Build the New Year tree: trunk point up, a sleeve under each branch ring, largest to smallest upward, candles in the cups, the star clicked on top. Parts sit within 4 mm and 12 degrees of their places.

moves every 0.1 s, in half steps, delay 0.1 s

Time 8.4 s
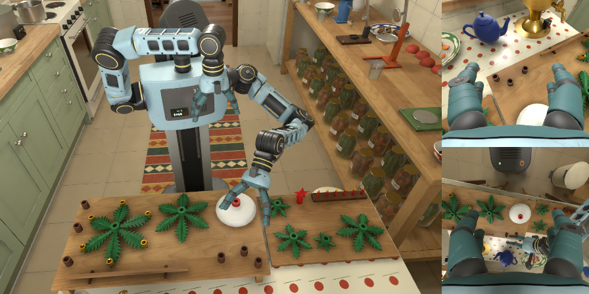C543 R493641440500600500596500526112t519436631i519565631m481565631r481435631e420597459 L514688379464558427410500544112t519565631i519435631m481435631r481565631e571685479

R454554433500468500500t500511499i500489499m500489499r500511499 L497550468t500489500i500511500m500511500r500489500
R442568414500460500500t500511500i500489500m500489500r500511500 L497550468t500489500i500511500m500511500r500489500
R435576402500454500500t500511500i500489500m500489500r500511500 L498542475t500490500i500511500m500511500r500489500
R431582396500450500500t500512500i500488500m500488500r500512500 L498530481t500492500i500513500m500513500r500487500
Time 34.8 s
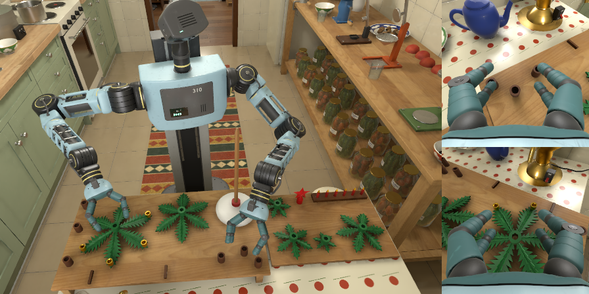C543 R412704386545557431416500445072t519456631i519544631m481544631r481456632e339665483 L513708366464558427410500544069t519543631i519458631m481458631r481542631e564691476

Re500464487
Re501464489 Le499498497
Re501466489 Le501498498
R501500503e502466490
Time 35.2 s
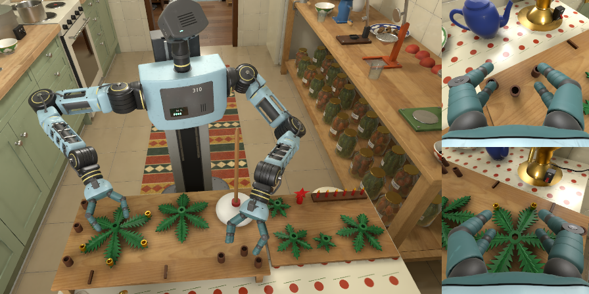C543 R412703386545557431416500445072t519456631i519544631m481544631r481456632e339658482 L513708366464558427410500544069t519543631i519458631m481458631r481542631e564691476

Re502466490
Re502466490
Re506470487
hold
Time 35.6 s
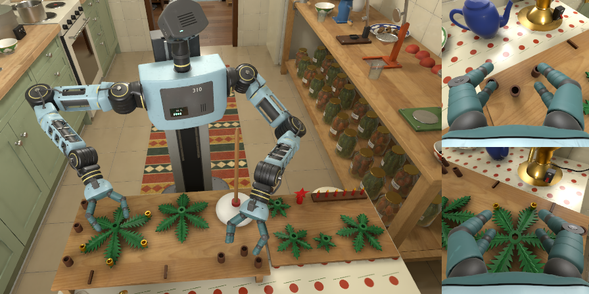C543 R412704386545557431416500445072t519456631i519544631m481544631r481456632e339651480 L513708366464558427410500544069t519543631i519458631m481458631r481542631e564691476

hold
hold
hold
L501502503t500499500i500501500m500501500r500499500
L502520505t500488500i500512500m500511500r500488500
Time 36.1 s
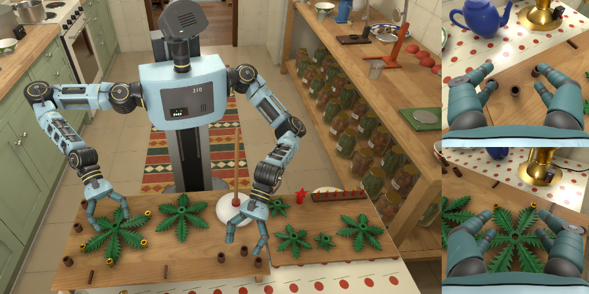C543 R412704386545557431416500445072t519456631i519544631m481544631r481456632e340650480 L513708366464558427410500544069t519543631i519458631m481458631r481542631e564691476

L505538509
L505542509t500488500i500511500m500511500r500488500
L504534506t500488500i500512500m500512500r500488500
L501520503t500488500i500512500m500512500r500488500
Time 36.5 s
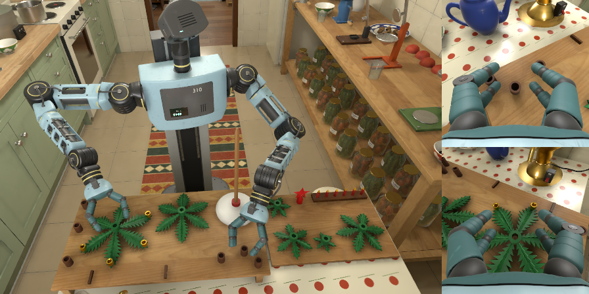C543 R412704386545557431416500445072t519456631i519544631m481544631r481456632e340650480 L513713367464558427410500544047t519531631i519468631m481467631r481532631e564693477

Lt500488500i500513500m500513500r500487500
Lt500496499i500506498m500506498r500494498
Lt500486495i500521492m500521492r500479492
Lt500495499i500508498m500508498r500492498
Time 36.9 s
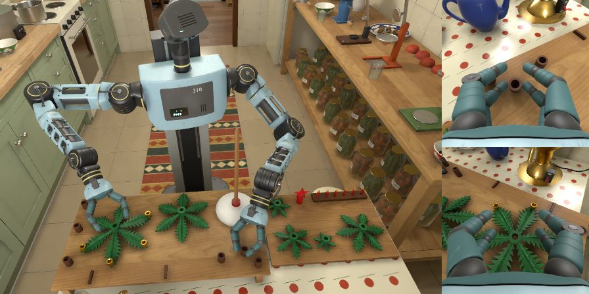C543 R412704386545557431416500445072t519456631i519544631m481544631r481456632e340650480 L513716367464558427410500544022t519518631i519480631m481480631r481519631e563694478

L501496503t500486495i500521491m500522491r500478491
L501480503t500482490i500527483m500535480r500466480
L503456503500502500500t500483491i500524485m500534481r500467481
L513422506500504500500t500509504i500487506m500500501r500501501
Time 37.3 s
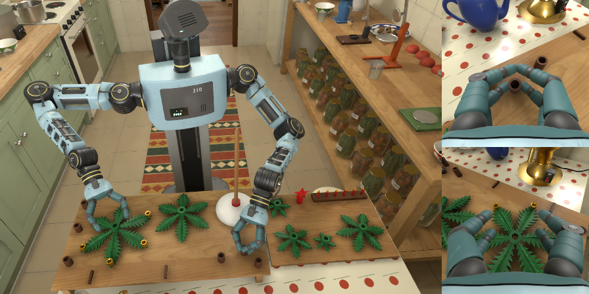C543 R412704386545557431416500445072t519456631i519544631m481544631r481456632e340650480 L513715367464558427410500544000t519507627i519497625m481484630r481515630e564694478

L522394510500508500500t500510504i500486506
L535368514500514500500r500501502
L544354520500518500500m500502501
L551344523500522500500
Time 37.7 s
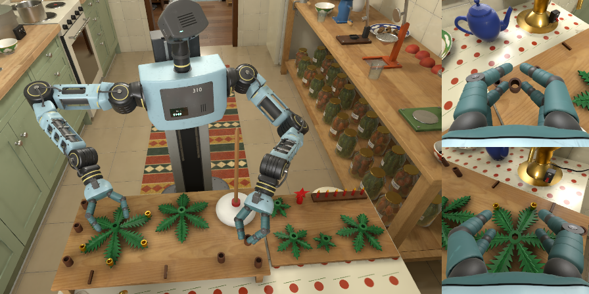C543 R412704386545557431416500445072t519456631i519544631m481544631r481456632e340650480 L517698369461558428412500548013t519515630i519486630m481482631r481518631e567688476

L553342524499522502500m500503500
L546340530499524502500r500498499
R501498503 L538342537500524500500t500499500i500501500m500503499r500497499e508422482
L525344551500524500500
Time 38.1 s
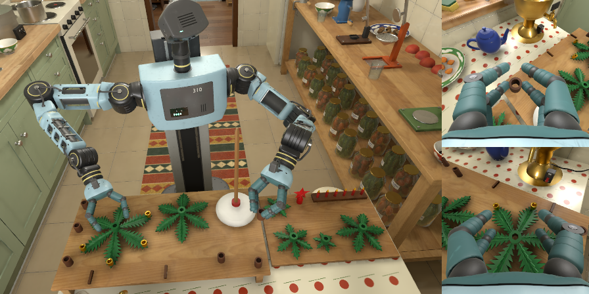C543 R412704386545557431416500445072t519456631i519544631m481544631r481456632e340650480 L525671373452557434419500559017t519517631i519483631m481483632r481518632e570676474

L510348564500524500500r500497498
L489358581500524500500m500503498r500496498
L473368593500524500500
L456382605500524500500m500504498
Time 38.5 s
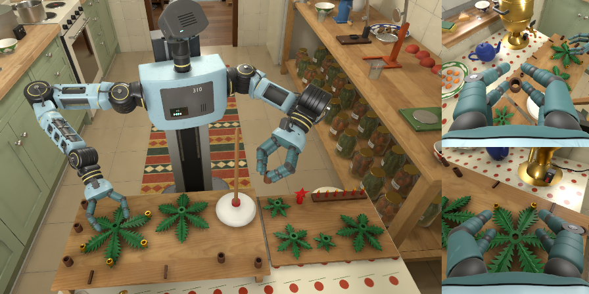C543 R412704386545557431416500445072t519456631i519544631m481544631r481456632e340649480 L527641385441557443430500572015t519516631i519484631m481483632r481517631e571660471

L443396610500524500500r500496499
L435418604502522501500
L435438589502518501500e495470498
L443468558502514501500m500505499r500495499
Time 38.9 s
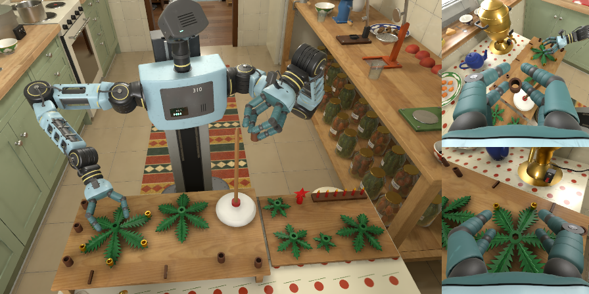C543 R412704386545557431416500445072t519456631i519544631m481544631r481456632e340650480 L516623404434557451441501581015t519516631i519484631m481483631r481517631e571653471

L456490528
L472502509
hold
Lm500505498r500495498
